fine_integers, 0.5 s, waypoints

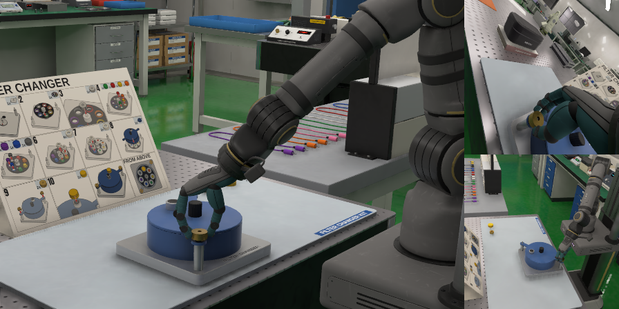R 336 298 100, 0 1 -100, 89 45 0, 19, tips 4 23 103, 21 54 105, 6 55 106. Base. Camera -423 1173 537, 60 -76 -26, -77 -63 4
33562,29819,10012,-16454,-26731,-87,1894,407,2298,10330,2102,5390,10535,601,5513,10609,0,0,0

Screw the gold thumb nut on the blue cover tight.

33482,29873,10053,-16533,-26697,-22,3657,1079,1479,10429,1999,6338,10534,656,6445,10511,-2,-6,0
